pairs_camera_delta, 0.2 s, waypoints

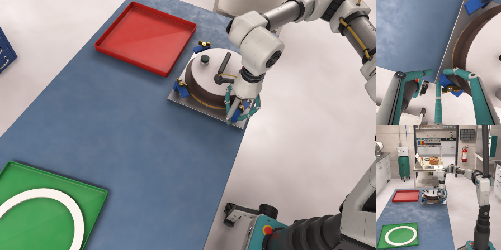R 144 -25 900, -10 52 85, 56 -68 48, 32, tips 0 -23 200, 19 11 200, -19 11 200. Base. Camera 794, 10 -51 -85

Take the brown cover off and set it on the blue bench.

position x=-4 y=-6 z=-13 rotation rx=-0.7 ry=+3.4 rz=+5.5 grip=+1 thumb thumb_x=+0 thumb_y=+0 thumb_z=+0 index index_x=+0 index_y=+0 index_z=+0 middle middle_x=+0 middle_y=+0 middle_z=+0 | base forward=+0 left=+0 turn_left=+0.0
